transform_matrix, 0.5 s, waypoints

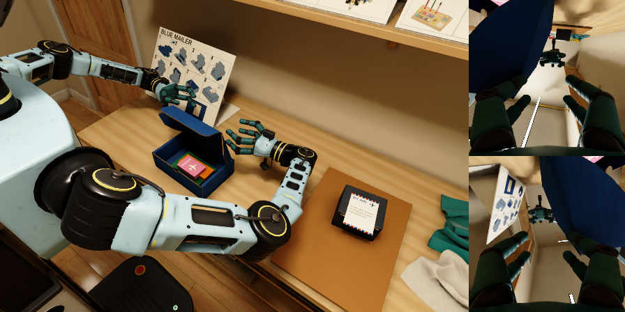R 522 -120 182, -10 100 0, -99 -10 9, 55, tips 18 -35 131, 19 36 130, -19 35 131, -19 -35 131. L 518 109 182, -6 -100 1, 99 -6 -10, 56, tips 19 35 131, 19 -37 131, -19 -35 131, -19 35 131. Base. Camera 21 -523 743, 54 44 -72, 65 -76 2
right matrix: -0.094 -0.991 -0.097 0.522 -0.013 -0.096 0.995 -0.120 -0.995 0.095 -0.004 0.182; gripper: 0.055; thumb: 0.018 -0.035 0.131; index: 0.019 0.036 0.130; middle: -0.019 0.035 0.131; ring: -0.019 -0.035 0.131
left matrix: -0.096 0.993 -0.062 0.518 -0.001 -0.062 -0.998 0.109 -0.995 -0.096 0.007 0.182; gripper: 0.056; thumb: 0.019 0.035 0.131; index: 0.019 -0.037 0.131; middle: -0.019 -0.035 0.131; ring: -0.019 0.035 0.131
base: 0.000 0.000 0.000

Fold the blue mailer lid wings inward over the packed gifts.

right matrix: -0.093 -0.992 -0.089 0.523 -0.006 -0.089 0.996 -0.107 -0.996 0.093 0.003 0.182; gripper: 0.044; thumb: 0.018 -0.036 0.131; index: 0.019 0.032 0.132
left matrix: -0.096 0.994 -0.053 0.520 -0.008 -0.054 -0.999 0.097 -0.995 -0.095 0.013 0.182; gripper: 0.046; index: 0.019 -0.032 0.132
